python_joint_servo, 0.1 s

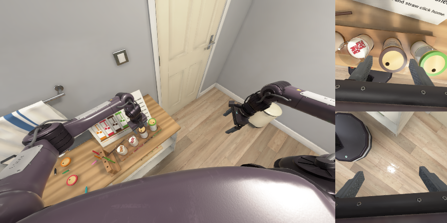R joints 42 90 -62 103 -62 8 33, 387 -420 250, 9 25 -96, 94 -34 0, 110. L joints 60 23 -81 72 -76 -25 167, 497 103 147, 1 0 -100, 55 -83 1, 72. Torso joints 892. Base. Camera 128 -16 833, 57 -10 -82, -18 -98 0
right.servo_j([0.735, 1.564, -1.086, 1.801, -1.084, 0.140, 0.576])
right.gripper.move(0.110)
left.servo_j([1.040, 0.409, -1.413, 1.256, -1.329, -0.444, 2.910])
left.gripper.move(0.072)
torso.move(0.892)
base.move(0.000, 0.000, 0.000)

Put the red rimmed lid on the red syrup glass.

right.servo_j([0.735, 1.566, -1.086, 1.805, -1.083, 0.138, 0.579])
left.servo_j([1.046, 0.544, -1.391, 1.420, -1.377, -0.428, 2.871])
